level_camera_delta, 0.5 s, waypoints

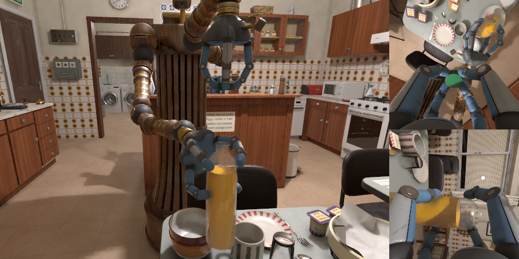R 67 230 473, 36 12 -92, -62 -70 -34, 87, tips 0 -57 178, 48 -4 177, -4 50 177, -56 1 178. L 91 29 665, 0 100 0, -11 0 -99, 36, tips 0 27 178, 27 -1 178, -1 -29 179, -29 -1 178. Camera 1222, 0 25 97, 100 -1 0

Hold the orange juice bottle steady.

R510478590500499500485t500515496i483513494m513482494r523491493 L500499501500500500485t499483491i475501487m500528484r519496491
